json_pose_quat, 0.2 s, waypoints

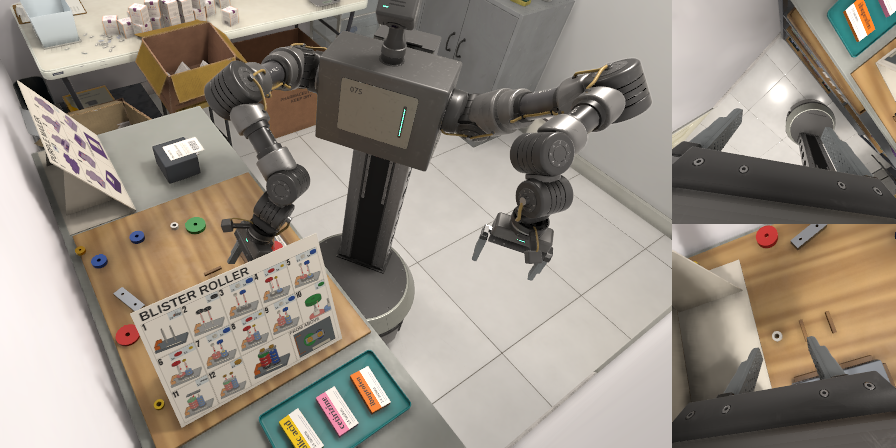R 618 -172 122, 38 -32 -87, -64 -77 0, 63. L 479 415 315, 0 0 -100, 0 -100 0, 110. Base. Camera 1188 245 1090, -63 -19 -75, -37 93 8
{"right": {"position": [0.618, -0.172, 0.122], "rotation": [0.089, 0.909, -0.328, 0.241], "gripper": 0.063}, "left": {"position": [0.479, 0.415, 0.315], "rotation": [0.000, 1.000, 0.000, 0.000], "gripper": 0.110}, "base": [0.000, 0.000, 0.000]}

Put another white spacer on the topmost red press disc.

{"right": {"position": [0.645, -0.178, 0.095], "rotation": [0.071, 0.929, -0.245, 0.270]}}
